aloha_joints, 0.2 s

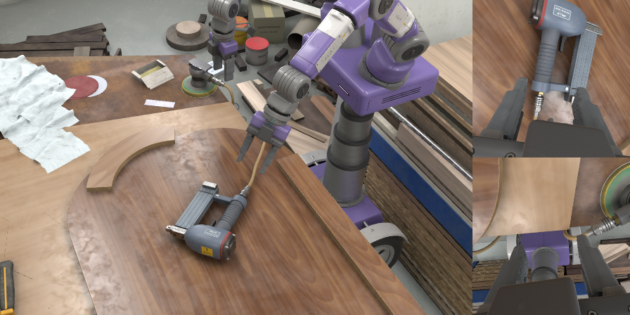R joints -15 41 -2 94 -23 53 23, 493 -84 161, 0 0 -100, 9 -100 0, 58. L joints -4 37 -29 83 1 26 24, 616 362 207, 49 12 -86, 63 -73 26, 54. Torso joints 322. Camera 1122 1291 1234, -32 -65 -69, -90 43 1
[-0.075, 0.651, -0.502, 1.452, 0.024, 0.457, 0.427, 0.57, -0.254, 0.713, -0.031, 1.633, -0.409, 0.917, 0.409, 0.62, 0.322]

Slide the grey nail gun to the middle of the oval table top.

done
